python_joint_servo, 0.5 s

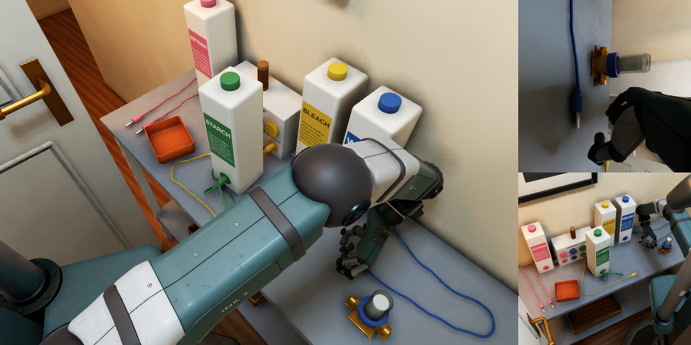R joints -19 69 65 99 126, 478 160 41, -55 33 -77, -52 -86 0, 23, tips 17 20 106, 17 73 107, 6 44 74. Torso joints 705. Base. Camera 234 -94 760, 16 58 -80, 96 -27 -1
arm.servo_j([-0.324, 1.198, 1.134, 1.722, 2.199])
arm.gripper.move(0.023)
arm.move_thumb(0.017, 0.020, 0.106)
arm.move_index(0.017, 0.073, 0.107)
arm.move_middle(0.006, 0.044, 0.074)
torso.move(0.705)
base.move(0.000, 0.000, 0.000)

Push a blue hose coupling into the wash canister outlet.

arm.servo_j([-0.264, 1.326, 0.919, 1.791, 2.226])
arm.move_thumb(0.016, 0.020, 0.106)
arm.move_index(0.016, 0.073, 0.108)
arm.move_middle(0.005, 0.043, 0.074)
